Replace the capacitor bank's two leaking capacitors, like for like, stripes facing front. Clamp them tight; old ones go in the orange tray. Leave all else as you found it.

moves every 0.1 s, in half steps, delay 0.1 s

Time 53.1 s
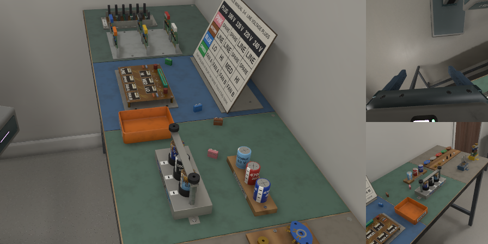C536 R414642359500600500514500599110e366540418

hold
B505500500
B517500500
B534500500
B548500500
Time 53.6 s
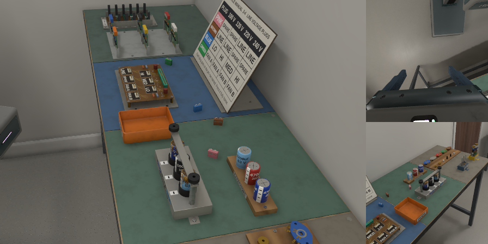C536 R417642358501600499514500599110e368540418

B556500500
B556500500
B550500501
B538500501
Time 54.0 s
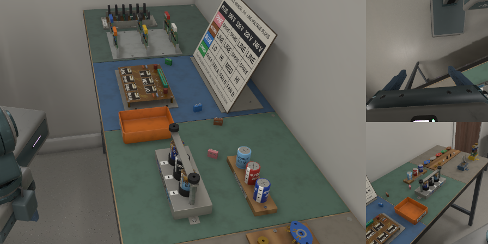C536 R440642355500600500514500599110e389540415

B521500500
hold
hold
hold
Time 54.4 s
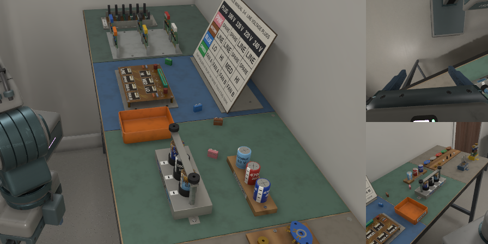C536 R448642354500600500514500599110e399540413

hold
hold
hold
R516498516500516500460
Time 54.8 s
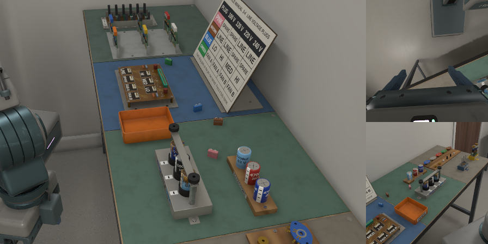C536 R447642354500600500514500599110e399540414

R538498534501534502460
R563496558501556502460
R579494574500574500464
R589492583500584500500
